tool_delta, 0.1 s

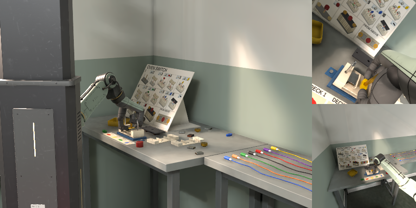R -109 516 2104, 1 100 1, 86 -2 51, 16, tips 22 31 129, 24 80 130, 8 53 78, -14 51 70. Base. Camera 545, 0 19 98, 100 0 0

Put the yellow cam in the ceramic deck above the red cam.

R500500500500500500497t500501499i501496499m500501500r500500500
